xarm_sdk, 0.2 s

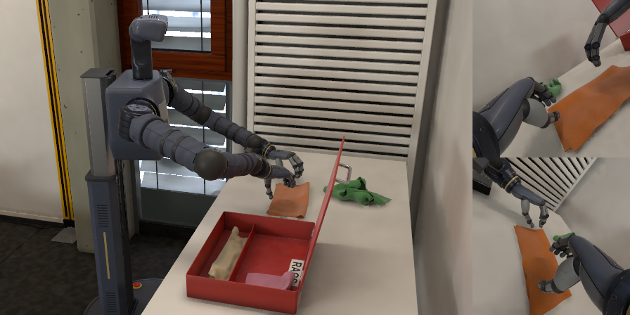R 539 -30 870, 20 23 -95, 68 67 31, 70, tips 15 4 124, 21 89 126, 4 89 126, -13 90 122, -26 88 109. L 601 142 848, 47 -40 -79, -72 34 -60, 18, tips 15 -30 125, 21 -63 126, 4 -63 125, -12 -64 122, -28 -66 109. Base. Camera 482 -1882 1747, -5 92 -38, 100 6 0
right.set_servo_cartesian([538.9, -30.1, 870.0, 162.2, -1.5, 135.2])
right.set_gripper_position(620)
right.move_thumb(14.9, 4.4, 124.3)
right.move_index(21.3, 89.5, 125.6)
right.move_middle(4.1, 89.4, 125.6)
right.move_ring(-12.6, 89.5, 121.7)
right.move_little(-26.4, 87.9, 109.5)
left.set_servo_cartesian([601.3, 142.1, 847.7, -142.4, -7.7, -121.0])
left.set_gripper_position(160)
left.move_thumb(15.1, -30.0, 124.7)
left.move_index(20.7, -63.0, 125.9)
left.move_middle(4.1, -63.1, 125.0)
left.move_ring(-12.4, -63.9, 121.6)
left.move_little(-27.6, -65.9, 109.5)
base.move(0.0, 0.0, 0.0)

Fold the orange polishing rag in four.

right.set_servo_cartesian([547.5, -20.6, 870.6, 165.7, -1.1, 141.6])
right.set_gripper_position(621)
right.move_thumb(15.0, 4.4, 124.3)
right.move_index(21.2, 89.7, 125.6)
right.move_middle(4.1, 89.6, 125.6)
right.move_ring(-12.6, 89.7, 121.7)
right.move_little(-27.1, 91.5, 108.0)
left.set_servo_cartesian([607.3, 140.7, 845.4, -143.1, -5.7, -122.0])
left.set_gripper_position(163)
left.move_thumb(15.2, -29.9, 124.7)
left.move_index(20.8, -63.4, 126.1)
left.move_middle(4.1, -63.0, 125.1)
left.move_ring(-12.4, -63.8, 121.6)
left.move_little(-27.6, -65.8, 109.4)
